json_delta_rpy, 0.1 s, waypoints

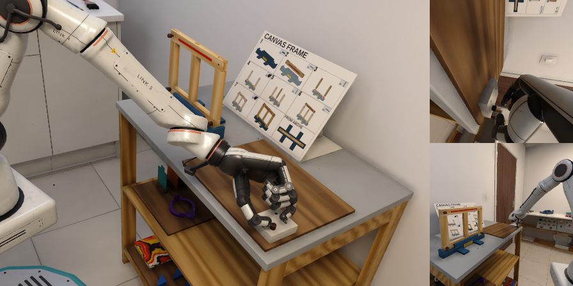R 411 -609 55, -34 -78 -53, 90 -43 6, 9, tips 24 45 155, 25 89 157, 9 62 106, -14 57 94, -31 56 84. Base. Camera -251 -862 671, 70 48 -52, 61 -79 10

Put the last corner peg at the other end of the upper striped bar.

{"arm": {"position": {"x": 0.3, "y": -0.3, "z": -16.6}, "rotation": {"roll": 0.1, "pitch": -0.1, "yaw": -0.2}, "thumb": {"thumb_x": 0.0, "thumb_y": 0.4, "thumb_z": -0.1}, "index": {"index_x": -0.1, "index_y": -0.1, "index_z": -0.1}, "middle": {"middle_x": -0.2, "middle_y": 0.1, "middle_z": -0.5}, "ring": {"ring_x": 0.0, "ring_y": 0.0, "ring_z": -0.2}, "little": {"little_x": 0.2, "little_y": 0.0, "little_z": -0.2}}, "base": {"forward": 0.2, "left": -0.3, "turn_left": 0.0}}
